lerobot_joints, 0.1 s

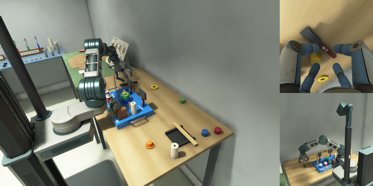R joints 2 -66 48 72 35 49 43, 563 383 64, 37 -8 -92, 92 -10 38, 54, tips 0 -37 157, 36 0 157, 0 37 157, -37 0 157. Torso joints 572. Base. Camera 132 -776 676, 35 77 -53, 88 -46 -8
{"j1.pos": 1.6, "j2.pos": -66.4, "j3.pos": 48.0, "j4.pos": 72.5, "j5.pos": 34.5, "j6.pos": 49.0, "j7.pos": 42.7, "grip.pos": 34, "thumb_x.pos": 0.0, "thumb_y.pos": -37.0, "thumb_z.pos": 157.4, "index_x.pos": 36.3, "index_y.pos": 0.0, "index_z.pos": 157.1, "middle_x.pos": 0.0, "middle_y.pos": 36.5, "middle_z.pos": 157.3, "ring_x.pos": -36.6, "ring_y.pos": 0.0, "ring_z.pos": 157.5, "t1.pos": 572.2, "forward.pos": 0.0, "left.pos": 0.0, "turn_left.pos": 0.0}

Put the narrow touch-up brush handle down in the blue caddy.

{"j1.pos": 2.8, "j2.pos": -74.3, "j3.pos": 50.1, "j4.pos": 73.6, "j5.pos": 44.5, "j6.pos": 43.4, "j7.pos": 56.2, "grip.pos": 34, "thumb_x.pos": 0.0, "thumb_y.pos": -36.7, "thumb_z.pos": 157.3, "index_x.pos": 36.2, "index_y.pos": 0.0, "index_z.pos": 157.0, "middle_x.pos": 0.0, "middle_y.pos": 36.0, "middle_z.pos": 157.3, "ring_x.pos": -35.9, "ring_y.pos": 0.0, "ring_z.pos": 157.4, "t1.pos": 573.0, "forward.pos": 0.0, "left.pos": 0.0, "turn_left.pos": 0.0}
